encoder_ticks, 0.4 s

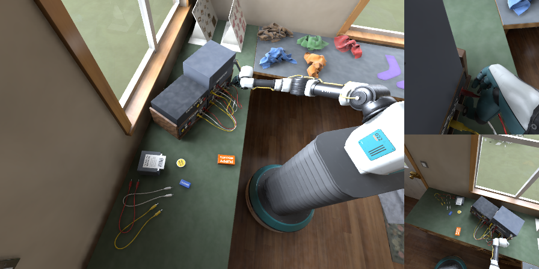R joints 10 52 58 27 -68 136, 359 -741 54, 56 -12 -82, -70 -59 -40, 11, tips 18 28 106, 18 66 108, 6 43 74, -10 41 65, -22 40 58. Torso joints 366. Base. Camera 786 149 1054, -13 -46 -88, -98 20 3
2167,2641,2711,2357,1277,3599,11,18,28,106,18,66,108,6,43,74,-10,41,65,-22,40,58,366,0,0,2048

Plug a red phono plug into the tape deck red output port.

2030,2734,2920,2424,1148,3634,11,17,28,106,18,66,108,6,44,74,-10,40,66,-21,39,60,366,0,0,2048
